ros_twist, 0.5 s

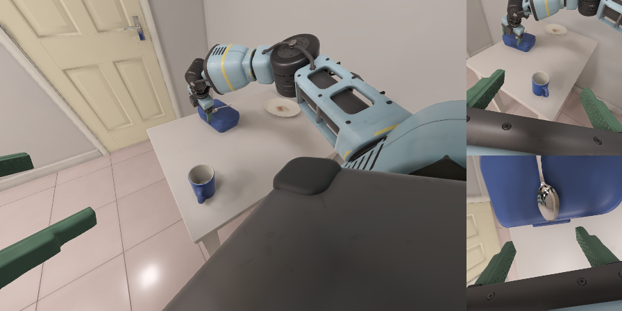R 730 -410 95, 37 -21 -91, -92 6 -39, 88. L 392 21 337, 27 -87 -42, -96 -24 -12, 110. Camera 194 -57 480, 47 -49 -74, -72 -70 0

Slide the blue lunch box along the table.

right_twist: {linear: {x: 0.006, y: 0.002, z: -0.013}, angular: {x: 0.02, y: 0.02, z: -0.02}}
right_gripper: {position: 0.088}
left_twist: {linear: {x: 0.000, y: 0.000, z: 0.000}, angular: {x: 0.00, y: 0.00, z: 0.00}}
left_gripper: {position: 0.110}
